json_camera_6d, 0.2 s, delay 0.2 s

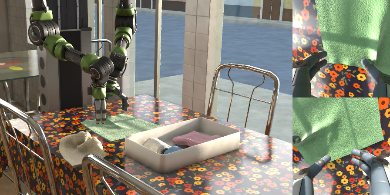R -197 84 1786, -2 97 26, 28 26 -93, 51, tips 0 -35 145, 12 34 146, -12 33 146. L -136 64 1961, 23 88 42, -79 42 -44, 84, tips 0 59 145, 12 -43 147, -12 -43 147. Base. Camera 1391, 2 -96 -26
{"right": {"position": [-0.197, 0.084, 1.786], "rotation": [0.960, -0.055, 0.273, 0.278, 0.256, -0.926], "gripper": 0.051, "thumb": [0.000, -0.035, 0.145], "index": [0.012, 0.034, 0.146], "middle": [-0.012, 0.033, 0.146]}, "left": {"position": [-0.136, 0.064, 1.961], "rotation": [0.563, 0.228, -0.794, -0.794, 0.416, -0.444], "gripper": 0.084, "thumb": [0.000, 0.059, 0.145], "index": [0.012, -0.043, 0.147], "middle": [-0.012, -0.043, 0.147]}, "base": [0.000, 0.000, 0.000]}

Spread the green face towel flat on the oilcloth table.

{"right": {"position": [-0.197, 0.084, 1.786], "rotation": [0.960, -0.055, 0.273, 0.278, 0.256, -0.926], "gripper": 0.052, "thumb": [0.000, -0.036, 0.145], "index": [0.012, 0.034, 0.146], "middle": [-0.012, 0.034, 0.146]}, "left": {"position": [-0.121, 0.071, 1.974], "rotation": [0.565, 0.235, -0.791, -0.824, 0.210, -0.526], "gripper": 0.076, "thumb": [0.000, 0.048, 0.145], "index": [0.012, -0.042, 0.146], "middle": [-0.012, -0.043, 0.147]}, "base": [0.000, 0.000, 0.000]}
